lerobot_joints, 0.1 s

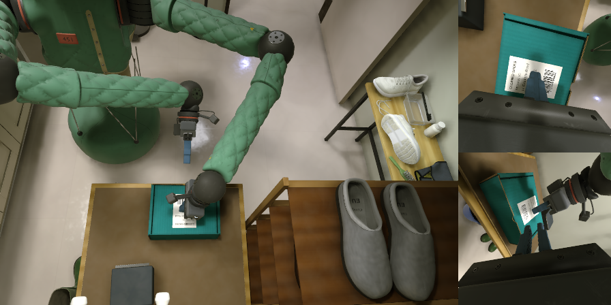R joints 118 -8 -110 101 -120 95 33, 701 284 199, 86 -20 -47, 46 -11 88, 13. L joints 110 47 -112 93 -61 71 -65, 838 245 128, -4 -33 -94, -97 23 -4, 0. Torso joints 457. Base. Camera 1095 182 1133, -38 23 -90, 25 96 14
{"right_j1.pos": 118.1, "right_j2.pos": -7.8, "right_j3.pos": -109.8, "right_j4.pos": 101.3, "right_j5.pos": -120.3, "right_j6.pos": 94.6, "right_j7.pos": 33.3, "right_grip.pos": 12, "left_j1.pos": 109.8, "left_j2.pos": 47.2, "left_j3.pos": -111.9, "left_j4.pos": 93.0, "left_j5.pos": -61.1, "left_j6.pos": 71.2, "left_j7.pos": -65.2, "left_grip.pos": 0, "t1.pos": 457.1, "forward.pos": 0.0, "left.pos": 0.0, "turn_left.pos": 0.0}

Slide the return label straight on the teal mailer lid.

{"right_j1.pos": 118.7, "right_j2.pos": -8.0, "right_j3.pos": -109.0, "right_j4.pos": 101.5, "right_j5.pos": -119.3, "right_j6.pos": 95.5, "right_j7.pos": 33.4, "right_grip.pos": 12, "left_j1.pos": 110.0, "left_j2.pos": 47.7, "left_j3.pos": -113.0, "left_j4.pos": 93.9, "left_j5.pos": -60.7, "left_j6.pos": 69.9, "left_j7.pos": -65.4, "left_grip.pos": 0, "t1.pos": 456.5, "forward.pos": 0.0, "left.pos": 0.0, "turn_left.pos": 0.0}
